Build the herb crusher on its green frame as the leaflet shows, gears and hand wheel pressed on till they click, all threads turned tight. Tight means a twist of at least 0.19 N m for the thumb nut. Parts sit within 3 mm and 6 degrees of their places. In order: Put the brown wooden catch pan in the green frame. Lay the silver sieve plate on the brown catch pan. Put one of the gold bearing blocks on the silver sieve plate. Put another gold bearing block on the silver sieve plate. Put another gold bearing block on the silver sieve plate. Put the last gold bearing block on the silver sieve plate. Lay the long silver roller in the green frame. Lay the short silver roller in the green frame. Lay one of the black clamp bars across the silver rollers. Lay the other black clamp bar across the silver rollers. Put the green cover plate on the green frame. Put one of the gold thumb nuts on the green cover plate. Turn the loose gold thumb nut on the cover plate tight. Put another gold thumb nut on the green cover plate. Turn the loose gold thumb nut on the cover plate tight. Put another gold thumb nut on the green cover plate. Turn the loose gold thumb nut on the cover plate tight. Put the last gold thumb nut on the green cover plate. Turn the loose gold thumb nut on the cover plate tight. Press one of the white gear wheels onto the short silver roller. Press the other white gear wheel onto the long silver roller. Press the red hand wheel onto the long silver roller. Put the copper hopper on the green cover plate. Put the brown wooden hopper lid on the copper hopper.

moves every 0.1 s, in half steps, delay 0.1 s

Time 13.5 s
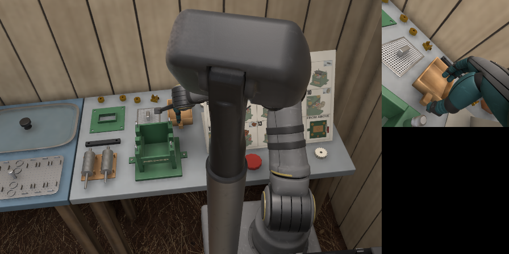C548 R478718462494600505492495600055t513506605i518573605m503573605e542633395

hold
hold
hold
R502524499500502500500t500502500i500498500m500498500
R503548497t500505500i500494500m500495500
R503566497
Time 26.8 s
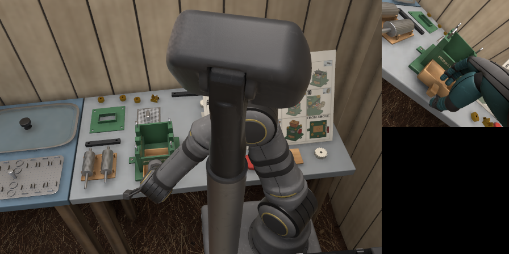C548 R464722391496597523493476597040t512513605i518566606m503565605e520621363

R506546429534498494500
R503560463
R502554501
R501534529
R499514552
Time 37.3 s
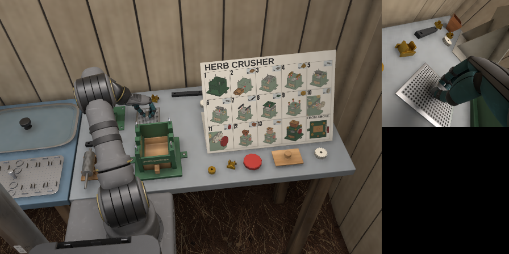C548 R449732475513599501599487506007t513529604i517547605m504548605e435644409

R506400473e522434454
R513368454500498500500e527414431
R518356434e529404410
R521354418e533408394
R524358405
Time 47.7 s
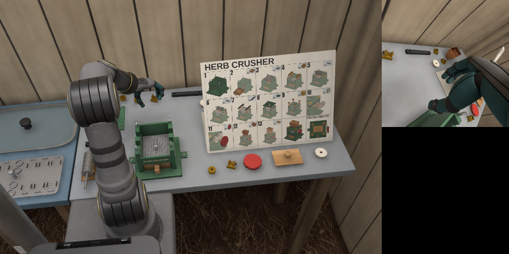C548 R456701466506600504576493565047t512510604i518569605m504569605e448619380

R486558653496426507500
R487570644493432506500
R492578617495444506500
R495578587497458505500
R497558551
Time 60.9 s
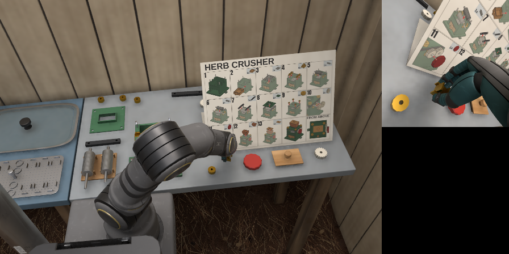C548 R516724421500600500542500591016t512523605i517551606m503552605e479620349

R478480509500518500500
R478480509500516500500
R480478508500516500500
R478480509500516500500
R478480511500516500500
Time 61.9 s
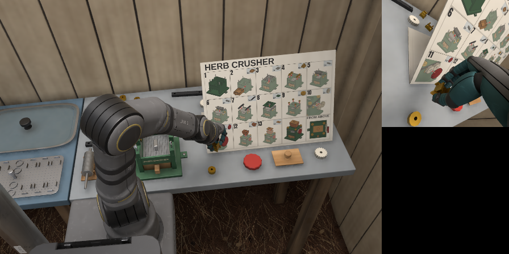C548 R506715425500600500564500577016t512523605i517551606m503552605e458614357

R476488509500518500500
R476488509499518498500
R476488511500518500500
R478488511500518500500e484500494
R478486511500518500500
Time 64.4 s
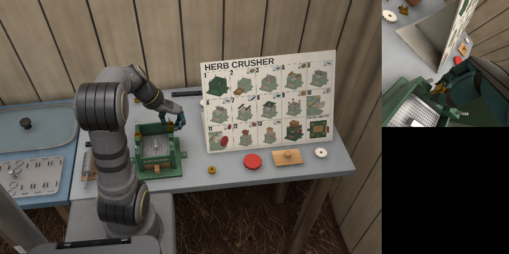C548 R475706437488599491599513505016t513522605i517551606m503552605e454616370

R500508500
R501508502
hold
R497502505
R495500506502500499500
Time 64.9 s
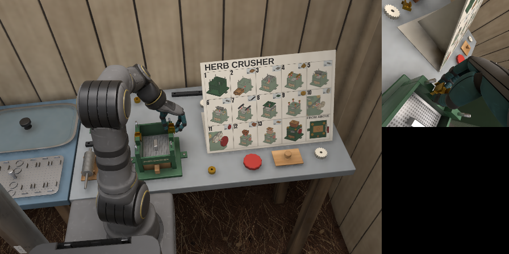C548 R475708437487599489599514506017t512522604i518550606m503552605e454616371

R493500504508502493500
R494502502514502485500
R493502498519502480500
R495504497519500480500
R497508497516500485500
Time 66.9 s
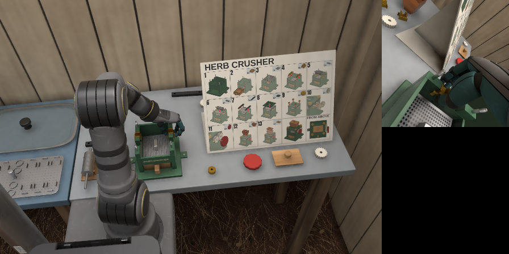C548 R474713437501600503600498505020t512520605i517551606m503553605e452616372

R501440502500498500500t500499500i500502500m500503500
R508414512494488500500t500496500i500504500m500504500
R517408530487472498500t500492500i500513499m500510500
R533432561472444492500t501490500i500515499m500512500
R548466588462420484500t501494500
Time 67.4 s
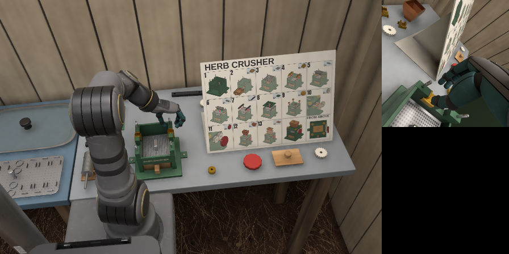C548 R476699440503600497598498519036t512513605i517562606m503562605e452615365

R561502611455404476500t501498500i500506500
R569526623455400470500
R573544630463404467500
R575554632471414467500
R576562634482432474500
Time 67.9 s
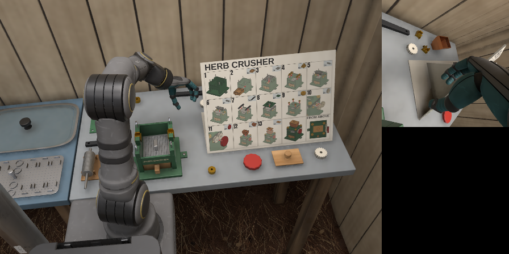C548 R489701461527594478570496572044t513511605i517568606m503567605e457621384

R575568632490452480500
R577572629495472489500
R576574626
R568572609501494498500
R556566590
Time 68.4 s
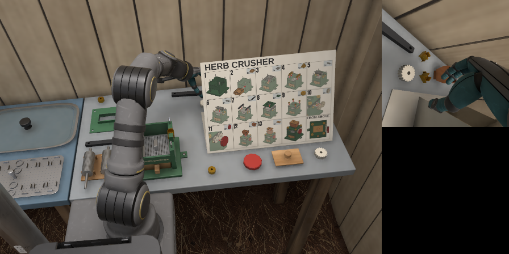C548 R505715488542588480548497588044t513511605i517568606m503567605e465638406

R534548557
hold
hold
hold
hold
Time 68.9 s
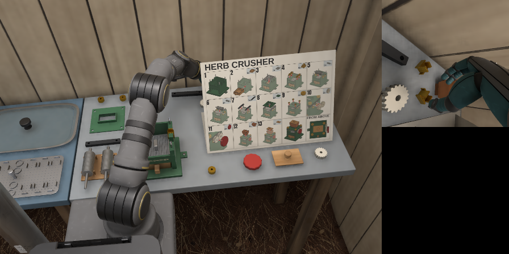C548 R510722497543588482547496588044t513511605i517568606m503567605e467647411

R511522497500502500500t500505500i500497500m500497500e509512503
R522544491t500507500i500495500m500495500e514522511
R531562486499504498500i500495500m500495500e514530512
R531562486t500506500i500494500m500495500
R526552488t500505500i500494500m500495500
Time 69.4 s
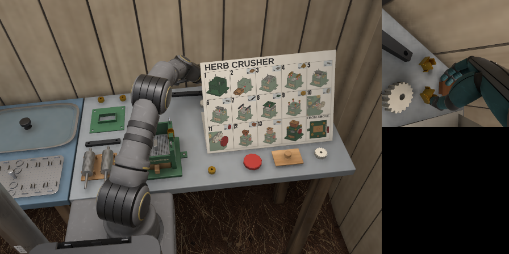C548 R514729496543588481548496588033t513517605i517563606m503562605e469651413

R520538492t500505500i500493500m500495500
R511524495t500505500i500493500m500495500
Rt500505500i500493500m500495500
Rt500505500i500493500m500495500
Rt500501500m500495500
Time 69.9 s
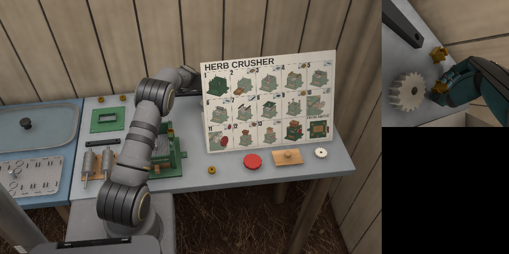C548 R517735495544588481548495587019t513523605i517555606m503555605e470653414

Rt500503499i500495499m500499500
Rt500508498i500493498m500499499
Rt501514496i500490497m501498499
Rt501517495i500488496m501496498
hold
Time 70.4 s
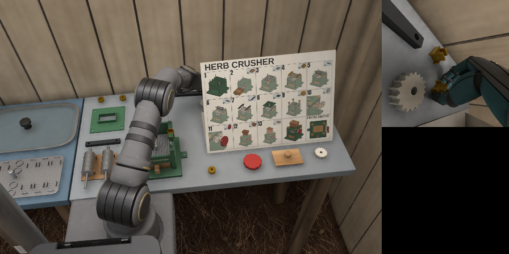C548 R517735495544588481548495587017t513525605i517554606m503554605e470653414

Ri500487496m500495498
R492488500
R473458502
R448426495
R424400475t502511497i499491497m500498500
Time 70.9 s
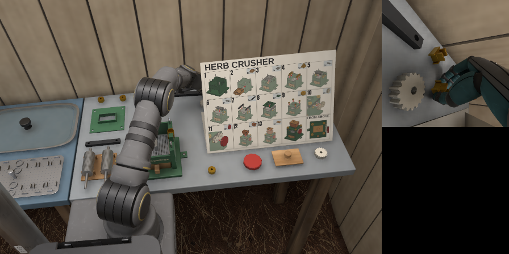C548 R515732495544588481548495587015t512525605i518553606m503553605e468650412

R403400450
R394408426t503513496i499490496m500498499
R391424408t503515496i499489496m500497499
R392436397498504501500t503516495i499488496
R393448388498510501500
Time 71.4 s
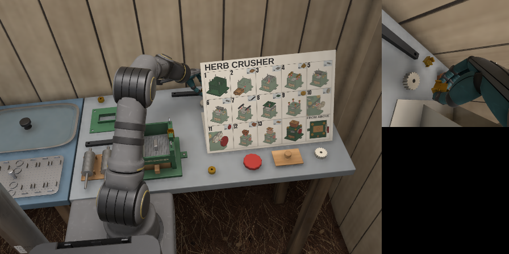C548 R495714483544588482548494588015t513525605i518553606m503552605e458630398

R394456384498522501500
R397464381498534501500
R399468380498548501500
R400474378498558501500
R402478377498570501500
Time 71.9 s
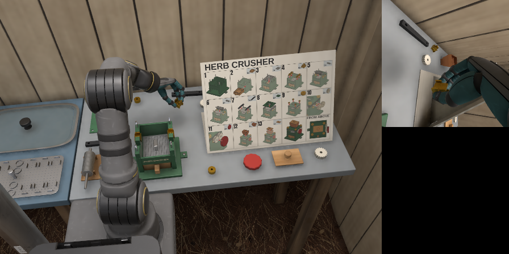C548 R474705459539588474564494577015t513525605i518553606m503552605e450620384

R404482375498578499500
R407486373498586499500
R414494380498586499500
R426502395498582499500
R445506423496562499500
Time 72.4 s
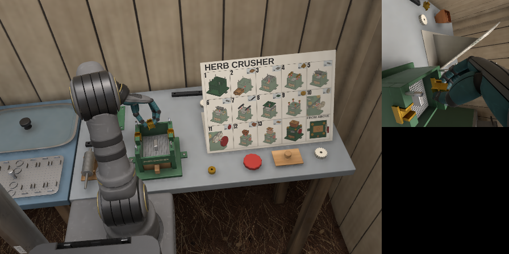C548 R454703433520589458595494532015t513525605i518553606m503552605e446620381

R468504455496538499500
hold
hold
Rt502513496i499488496
Rt502511497i499490497m500498499
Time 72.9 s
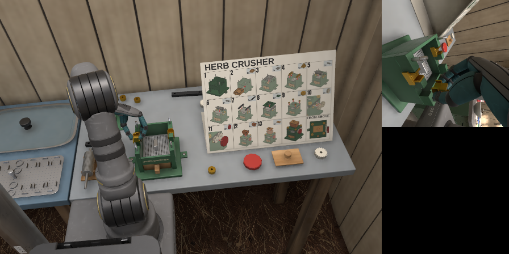C548 R448703425510588453599494511015t513525605i518553606m503552605e445620382

R502500501497502503500e508500506
R503508503484500509500
R506516505472500517500m500499500
R506520505468500520500
R506516505472500517500
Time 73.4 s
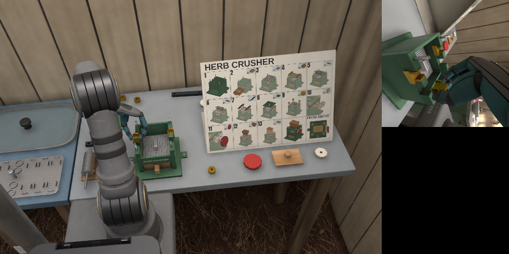C548 R448705425505583445599500511015t514525605i518554606m503552605e447622387

hold
R502504501
R502506501
R502508501
R501508502
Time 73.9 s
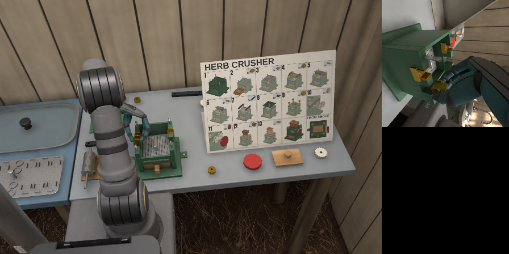C548 R449706425501578437599507510016t514525605i518554606m503553605e447623389

hold
R497502503
R495500506
R495500504505500494500
R496500501511502488500
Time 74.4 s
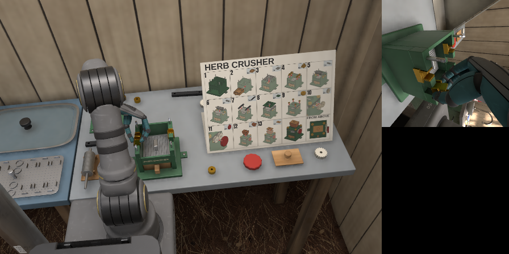C548 R448707426501578437599507510016t514525605i518554606m503553605e447624390

R496502499518502482500t501512496i499488496m501498499
R495504497521502479500t502514496i499487496m501497499
R497508497518500482500t502515495i499486495
R499510496513500488500
R499516498
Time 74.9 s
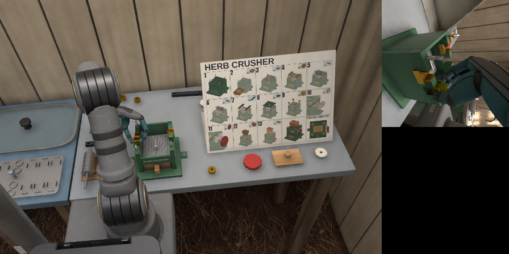C548 R448708425510584446599494509015t513526605i518554606m504553605e445623389

R500520500503500497500
R500522500t502511497i499489497m500498499
R501520502
hold
Rt502511497
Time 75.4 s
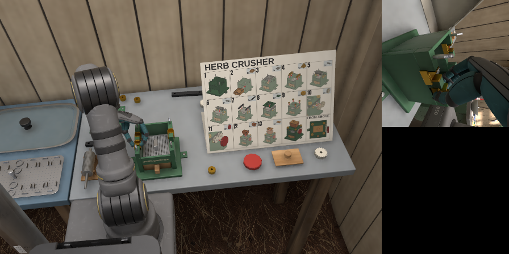C548 R448712425512584448599492509015t513525605i518554606m504553605e444625391

hold
hold
R500502500t501506499i500494499m500499500
Rt499500500i500499500m500500501
Rt500499500i500501500m500501500
R500494500t500498500i500502500m500502500
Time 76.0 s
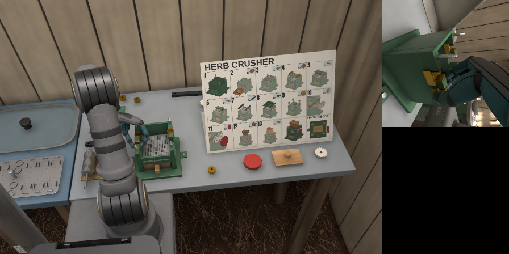C548 R448713425512584448599492509017t513524605i518555607m504553605e444625391

R500468500t500498500m500503500
R504438505502496499500t500497500i500503500m500504500
R518424524508478498500t500493500i500508499m500509500
R538430551514454498500t500491500i500509499m500509500
R563454583522428497500
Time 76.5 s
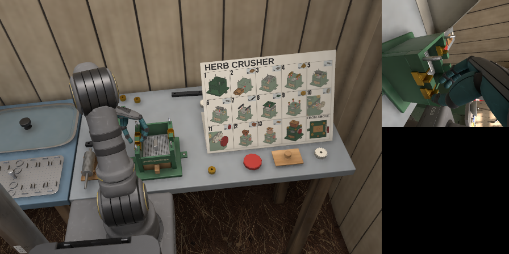C548 R449704427515586451598491515028t513519605i518560606m504560605e445621384

R582478611529408498500i500503499
R595496628532400501500t500499499
R599506635532400503500
R602512636530408508500
R601516634526418509500
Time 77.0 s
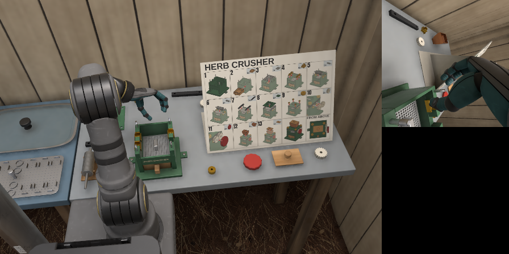C548 R467701452536592485572483567038t513514604i518565605m504565605e450617376

R603522634520432511500
R604526636516446510500
R604530638511464507500
R605536640506478505500
R602542638e559580612
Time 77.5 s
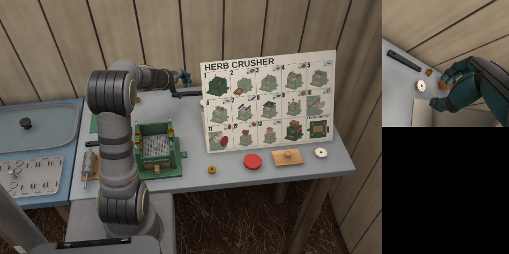C548 R487706480531595510541478588038t513514604i518565605m504565605e457623390

R601552634e566596608
R585562614e559600593
R566568589e545594574
R541552554
hold
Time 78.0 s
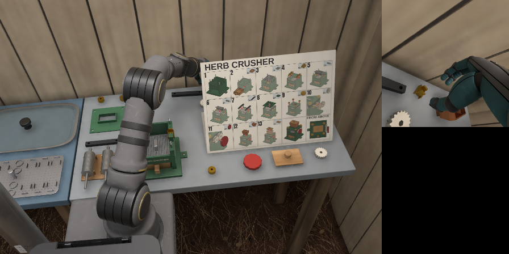C548 R504717504530595510539478590038t513514604i518565605m504565605e468642407

hold
hold
hold
R506526505502498499500
R511548509
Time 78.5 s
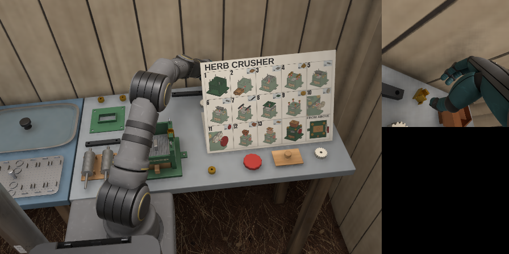C548 R506719506530595511538477589038t513514604i518565605m504565605e469644409

R516566512502498499500
R520564511
R517554507
R512538507
R507522504
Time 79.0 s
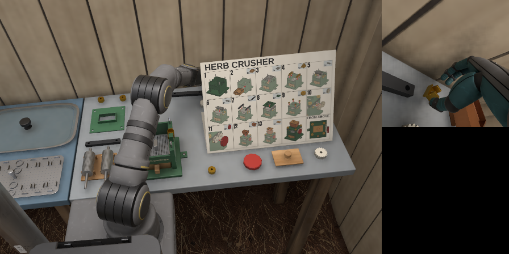C548 R509731508530595512538476590038t513514604i518565605m504565605e468652414

hold
hold
hold
R500502500t500502500i500498500m500497500
R502502499t500505500i500496500m500495500
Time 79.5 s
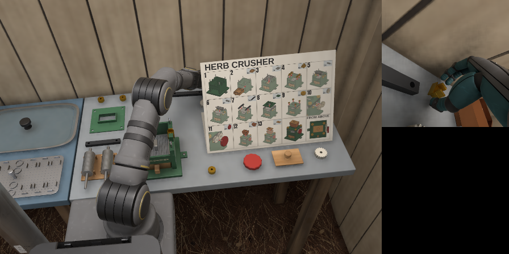C548 R510733508530594513537476590038t513514604i518565605m504564605e468653414

Ri500496500
Ri500495500m500495500
R500500500t500503500i500496500m500495500
Rt500503500i500496500m500495500
Ri500496500m500495500
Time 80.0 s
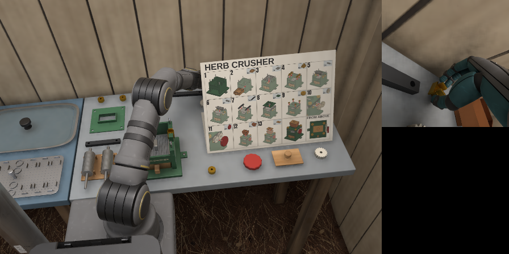C548 R510733508530594513537476590024t513520604i518558605m504556605e468653414

Rt500503500i500496500m500495500
Rt500503500i500496500m500495500
Rt500503500i500496500m500495500
Rt500499500i500496500m499500500
Ri500495500m500501499
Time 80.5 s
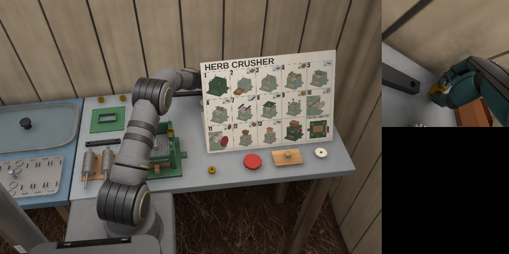C548 R510733508530594513537476590019t513522604i518553605m504552606e468653414

Rt500502500i500499500m500498499
Rt500508499i500497499m500496499
Rt501513497i499495498m500494499
Rt501514496i499493497m500495498
Rm500494498
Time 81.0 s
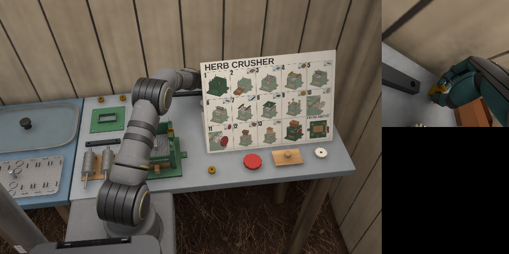C548 R510733508530594513537476590016t513523604i518552605m503551606e468653414

Rt501513497i500493498
hold
hold
R493474496
R479452487
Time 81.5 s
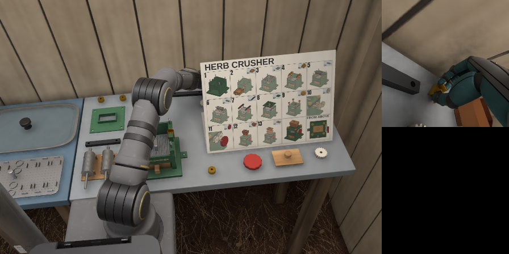C548 R510733508530595513537476590016t513523604i518552605m503551606e468653414

R455446468
R429462446e452428466
R410486431498500501500
R404500425
R401510421
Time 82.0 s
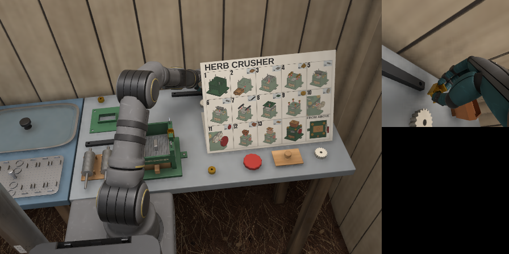C548 R496726498530595513537476590016t513523605i518552605m503551606e460639408

R403516423498500499500
R412524430
R426528441
R453524462498500501500
R475514480
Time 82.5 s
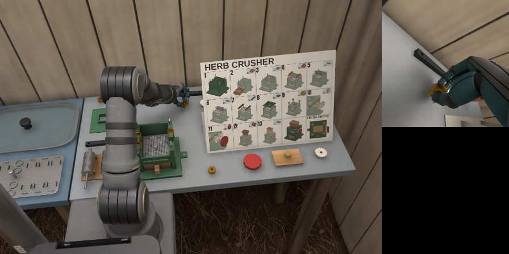C548 R479731485531594512537477590016t513523605i518552605m503551606e454633403

hold
R499502498498500501500
Rt499512497m501494498
hold
hold
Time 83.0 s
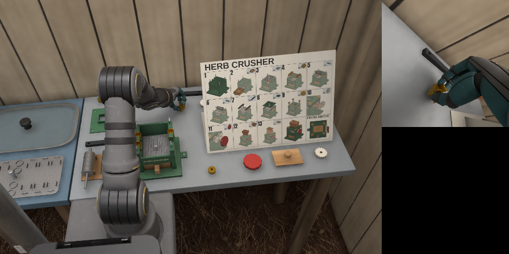C548 R478731484530595511537477590016t513523605i518552605m503551606e453633403

R502504499497500503500
R504508499495498506500
R504510499
R502508499
hold
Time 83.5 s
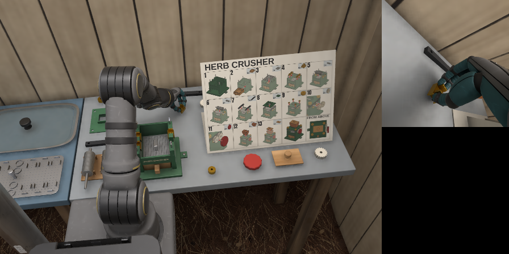C548 R478733484528596509537480591016t513523605i518551605m504551606e454634403

hold
hold
Rt500510498i499495499m500495498
Rt500503499i500498499m500498499
Rt500499500i500501500m500501500
Rt500499500i500502500m500502500
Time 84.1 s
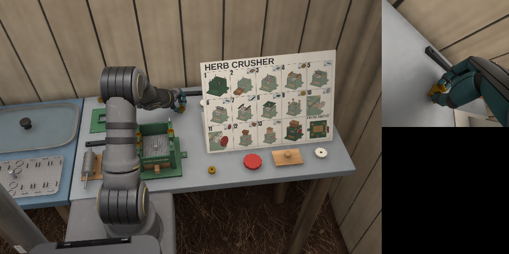C548 R478733484528596509537480591018t513521605i518552605m503551606e454634403

Rt500499500i500502500m500502500
Rt500498500i500503500m500503500
Rt500495500i500506500m500507500
Rt500490500i500511500m500513500
Rt500489499i500514500m500515499
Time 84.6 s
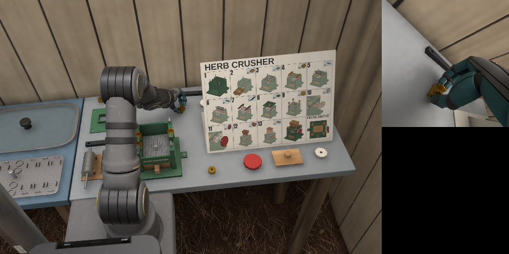C548 R478733484528596510537480591030t513517605i518559605m503559606e454634403

Rt500493499
Rt500497500i500506500
Rm500501500
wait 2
R502494501501502502500
R502474501502510501500
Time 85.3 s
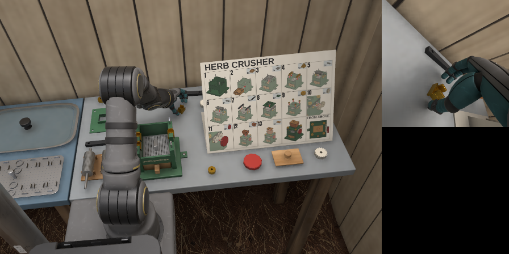C548 R478733484528596509537480591047t512510605i518569605m503569605e454634403

R503454503503524503500
R503454503507554508500
R503468503509584516500
R502484499510606520500
R502492499509616522500
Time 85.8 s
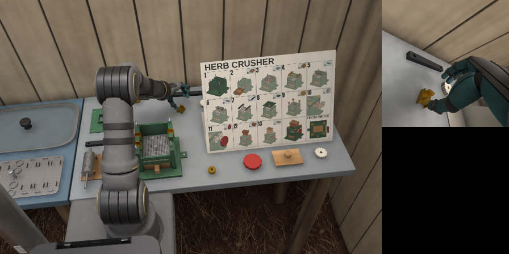C548 R479725485524597505571479568047t512510605i518569605m503569605e452634403

R501494498509620522500
R503492497509622522500
R503492497511622522500
R503492497511618522500
R503492497510606520500
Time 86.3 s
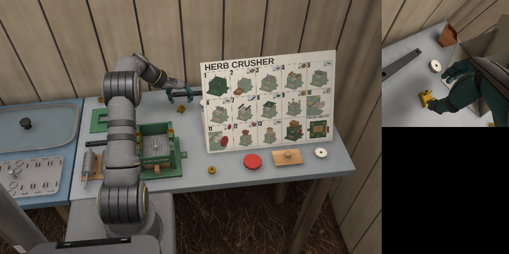C548 R479724484508600498599492489047t512510605i518569605m503569605e452647414

R504492499507588517500
R504494499503558511500
R502498499502530506500
hold
hold
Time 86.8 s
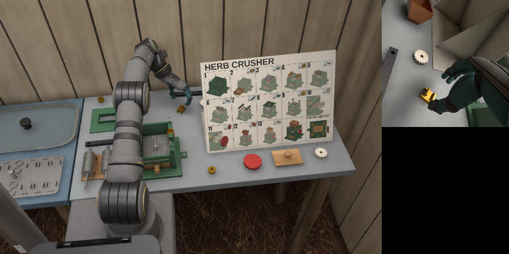C548 R479723484500600500587500450047t512510605i518569605m503569605e454658418

hold
R502512499500496500500t500503500i500497500m500497500
R501528498500494500500t500505500i500495500m500495500
R501546498500494500500i500495500m500495500
R501554498t500505500i500495500m500495500e506518505
R500552500t500504500i500495500m500495500e506524506
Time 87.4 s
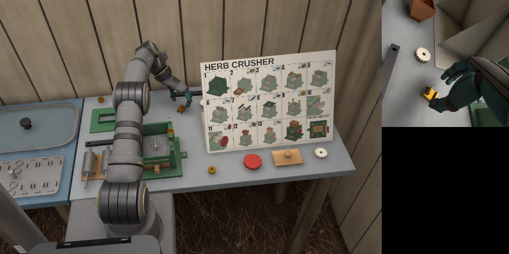C548 R479729484500600500588500452037t513514605i518564605m503564605e454660419

R500544500t500505500i500495500m500495500
R500526500t500505500i500495500m500495500
Rt500505500i500495500m500495500
Rt500505500i500495500m500495500
R502500499t500505500i500495500m500495500
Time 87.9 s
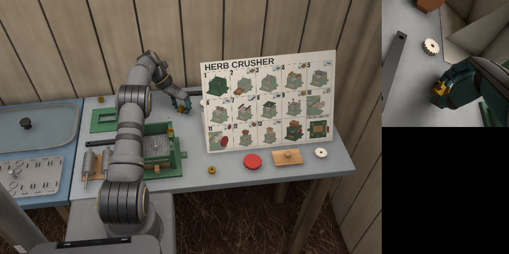C548 R479735484500600500588500452024t513520605i518557605m503557605e455662420

Rt500505500i500494500m500495500
Rt500505500i500494500m500495500
Rt500504499i500498499m500499499
Rt501509497i500496498m500498498
Rt501515495i499493497m500497498
Rt501515495i499491497m500496498
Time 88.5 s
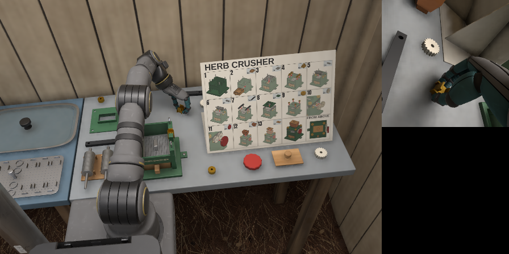C548 R479735484500600500588500452017t513524605i518553605m503554605e455662420

R510484491m500495498
R528460475
R541430444t501513496
R542410410
R531402382500496500500
